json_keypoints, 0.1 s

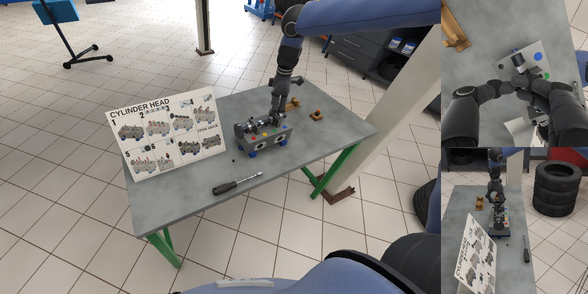R 775 -407 975, 0 0 -100, -96 28 0, 0, tips 0 -10 158, 15 2 156, -15 15 161. Base. Head -12 49. Camera 133 -24 1540, 64 -13 -76, -21 -98 0
{"arm": {"points": [774.1, -407.5, 1095.4, 784.2, -410.0, 975.4, 765.0, -404.4, 975.4], "thumb": [0.0, -10.0, 158.2], "index": [15.2, 2.5, 156.1], "middle": [-15.2, 14.9, 161.3]}, "base": [0.0, 0.0, 0.000], "head": [-0.209, 0.855]}

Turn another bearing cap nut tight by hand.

{"arm": {"points": [770.4, -406.5, 1094.7, 778.6, -412.8, 974.7, 763.4, -399.8, 974.6], "thumb": [0.0, 2.2, 150.0], "index": [15.2, -0.7, 154.4], "middle": [-15.2, -1.2, 153.0]}}
